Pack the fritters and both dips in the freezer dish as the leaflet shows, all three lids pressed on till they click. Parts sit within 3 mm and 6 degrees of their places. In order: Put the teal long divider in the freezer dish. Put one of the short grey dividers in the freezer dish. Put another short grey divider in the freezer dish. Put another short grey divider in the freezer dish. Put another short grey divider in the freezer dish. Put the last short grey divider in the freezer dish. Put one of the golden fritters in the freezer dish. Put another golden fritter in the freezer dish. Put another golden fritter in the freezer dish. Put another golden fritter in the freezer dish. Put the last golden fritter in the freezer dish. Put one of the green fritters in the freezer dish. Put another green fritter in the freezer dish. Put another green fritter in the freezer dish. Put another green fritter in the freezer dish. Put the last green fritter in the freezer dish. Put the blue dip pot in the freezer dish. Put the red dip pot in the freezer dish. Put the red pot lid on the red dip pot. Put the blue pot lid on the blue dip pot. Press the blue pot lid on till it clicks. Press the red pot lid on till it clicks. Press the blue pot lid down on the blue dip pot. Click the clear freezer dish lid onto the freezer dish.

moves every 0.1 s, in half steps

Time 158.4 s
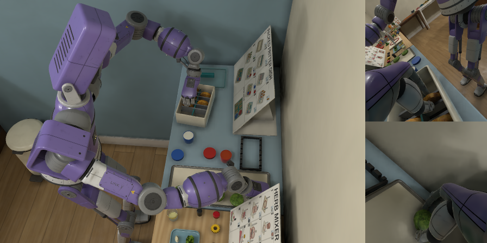C554 R546843405500600500600500502045t515517624i523575625m507577625r490541558e451784381 L480831519497600501528500596007t515469625i515437626m507457571r490459564e430756566

Rr500501499 Lm500500502
Lm499500502r500500501
R500496500 L500498500
R499480501e501492486 L500486500m500500501r500500501
R494462505503502500500e498490477 L500470500
R475458526511504500500e484502468 L500446494499500501500
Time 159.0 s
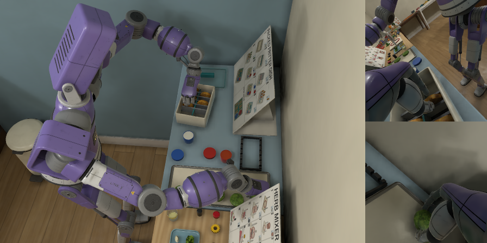C554 R545839405500600500600500501043t515518624i523575625m507577625r490542557e451783378 L481829519497600501528500596007t515469625i515437625m506457574r490460566e429755567

R453464549521506499500 L499432484493500501500t500502500i499498500
R435470565530508500500 L499428457477500505500t500506500i499494500
R426472573533508500500t501507500i500496500m499495500r499501499 L499436431463500510500i500495500
R425474578534508501500 L501446415456500511500
R425476580535508500500 L501450409453500511500e520510487
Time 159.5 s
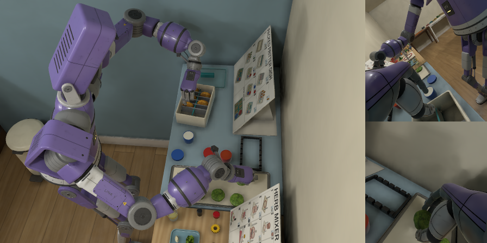C554 R529831423502597524600499495042t516518624i523574625m506576626r489543556e441791371 L480812505492597479527523593015t515475625i515432625m507457574r490460566e430754566

R423476582537510499500 L501452412453498511500
R422478580535510497500 L500458421457498510500
R420478582534510499500 L499476449474498507500
R422476583534508499500 L501490480489500502500
R422478583535508497500e451546521
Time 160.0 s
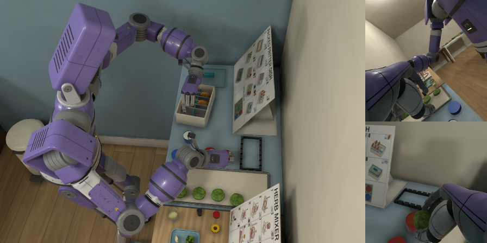C554 R510824445508585552599500486042t516518625i523574625m506575626r489543556e428803372 L480803489486587452524550583015t515475625i515432626m507457574r490460566e434757564

R423480582534510496500e445548526
R420480582534510493500
R423480582534508493500
R420482585534508493500t499507499m500497499
R422482583533510494500
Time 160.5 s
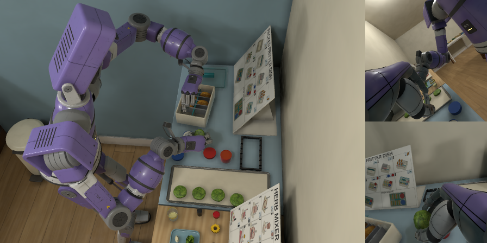C554 R490818466517565574597500477042t516518625i523574625m506575626r489543556e412815383 L480803489486587452524550583015t515475625i515432626m507457574r490460566e433757564

R426482576530508494500
R442484561524506494500e431522550
R466490537514504495500e461510528
R487496515
hold
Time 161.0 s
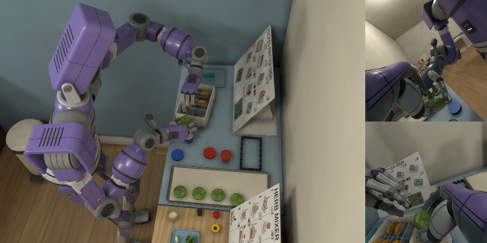C554 R478814480524550583596500472042t515518624i523574625m506576626r489543556e398821394 L480803489486587452524550583015t515475625i515432626m507457574r490460566e433757564

R500502500501500501500
hold
R500498500
R500488508500498497500
R502476517499498496500
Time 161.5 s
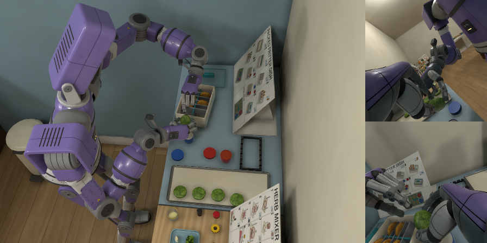C554 R478814480524550583596501472042t515518624i523574625m506576626r489543556e398821394 L480803489486587452524550583015t515475625i515432626m507457574r490460566e433757564

R503470521
R505468520 Lt500495500i499503500
R502480511 Lt500493500i500505500
Lt500493500i500506500
Lt500494500i500506500
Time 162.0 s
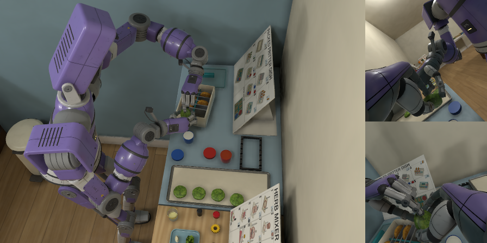C554 R479807484524550583596499473042t515518624i523574625m506576626r489543556e401820399 L480803489486587452524550583009t515470625i515435626m507457574r490460566e433757564

Lt500495500i500506500
Lt500495500i501506500
Lt500497499i500503499
Lt501496498i501504498m500500498r500500498
Lm500500497r500500497
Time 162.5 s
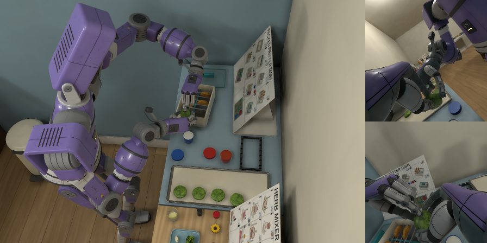C554 R479807484524550583596499473042t515518624i523574625m506576626r489543556e401820399 L480803489486587452524550583002t515466625i516440626m507457574r490460566e433757564

hold
Lt500496499m500500498r500499498
hold
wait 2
Rt501505499i500498499m500497499
Rt500502500i500499500m500499500
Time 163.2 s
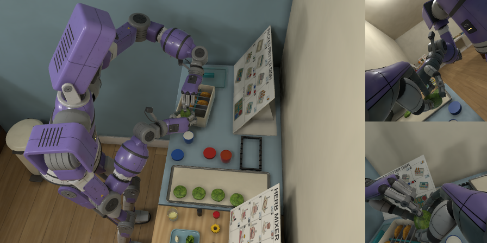C554 R479807484524550583596499473042t515518624i524574625m506575625r489543556e401820399 L480803489486587452524550583002t515466624i516440625m507457570r490459562e433757564

Rt500499500i500501500m500501500
Ri500502500m500502500
Rt500499500i500502500m500502500
Rt500498500i500502500m500502500
Rt500495500i500506500m500505500r500499501
Rt500491500i500509500m500508500r500499505
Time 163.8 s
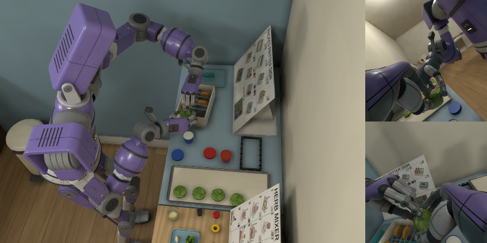C554 R479807484524550583596499473051t515513625i524578625m506580626r489543556e401820399 L480803489486587452524550583002t515465624i516441625m507457570r490459562e433757564

Rt500494500m500506500
Rr501499506
Rr501499505
Rr500499504
Rr500499502
Rt500501500
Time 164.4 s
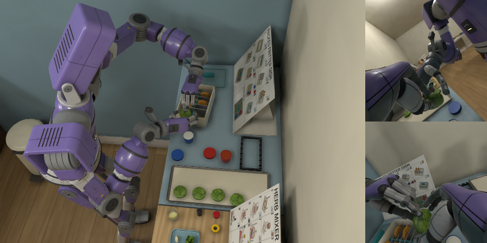C554 R479807484524550583596499473063t515508625i524585625m506586626r490540566e401820399 L480803489486587452524550583002t515465624i516441625m507457570r490459562e433757564

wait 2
R500498497 L500498500
R496496487 L500490503
R493494474e498498472 L500480506
R492494464e506496454 L502474509
R498494456497500500500e513492450 L505476514503500500500
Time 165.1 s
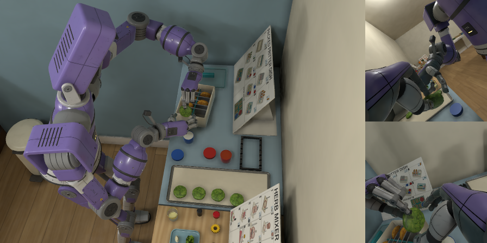C554 R477806478524550583596499473063t515508625i524585625m506586626r490540566e401820394 L480799490486587452524550583002t515465624i516441625m507457570r490459562e433756564

R518502443487498504500 L517490533514500498500
R539510434477496508500 L527504556526500493500
R557520420468496510500 L538518574537500490500e509478498
R564526413463496510500 L542528584543500488500e514478495
R563528412463494510500 L543532585544502486500t501496499m500500499r500500499e513482493
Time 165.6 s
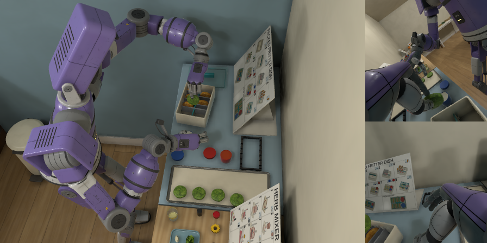C554 R489811458518570569597499476063t515508625i524585625m506586626r490540566e413814379 L489803508494597478527523593002t515465624i516441625m507457570r490459562e434751564

R564530411463494510500 L543536591544500486500e517488492
R563528412464494508500 L543536588536500492500
R564530413461496508500 L543536588526500493500
R564530413461496508500 L542536587516500496500
R566534412461496508500 L536534581
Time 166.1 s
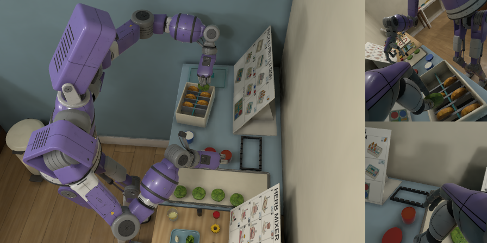C554 R505820435508590543598500481063t515508625i524585625m506586626r490540566e426802368 L500812532500600501528499596001t515465624i516441625m507456570r490459562e439751561

R563532415463494507500 L522520548
R563534412462494506500
R560532415463496504500e534462490
R563534412462496506500
R558530422466496504500
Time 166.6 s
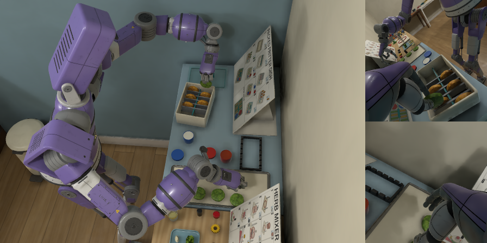C554 R521829411501599511599500486063t515508625i524585625m506586626r490540566e435793364 L502813536500600502528498596001t515465624i516441625m507456570r490459562e442752559

R549528433472496505500
R528516460483498502500
L500500500
hold
R499500501499500499500
